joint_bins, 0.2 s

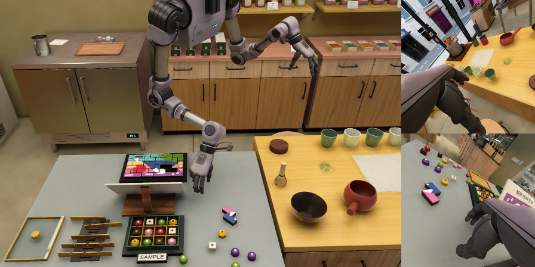R joints -14 1 95 -37 -78 90, 318 -378 50, 0 0 -100, 12 -99 0, 55, tips 15 11 124, 24 82 126, 5 82 125, -11 40 66, -27 38 59. L joints -1 22 137 17 -97 16, 419 321 311, 0 0 -100, -100 0 0, 96, tips 15 12 123, 26 -105 124, 5 -106 125, -16 -106 122, -40 -102 103. Torso joints 607. Base. Camera 846 -1151 953, -47 67 -57, 82 57 -1

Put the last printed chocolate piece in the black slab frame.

157 133 101 134 118 139 148 128 128 128 128 128 128 128 128 128 128 128 128 128 128 128 128 128 128 128 128 128 255 128 128 128 128 128 128 128 128 128 128 128 128 128 128 128 128 128 128 128
